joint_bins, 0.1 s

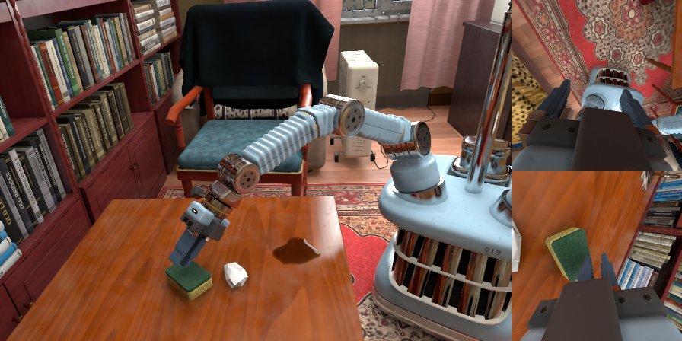R joints 6 51 -21 49 -5 27 -96, 803 -459 75, 70 -25 -67, 68 -7 73, 19. L joints -24 11 1 63 -20 113 18, 425 203 363, 0 0 -100, 0 -100 0, 94. Torso joints 144. Camera 1191 61 613, -70 -54 -47, -58 81 -7

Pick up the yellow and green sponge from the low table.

129 131 128 127 128 126 128 50 128 128 128 128 128 128 128 255 128
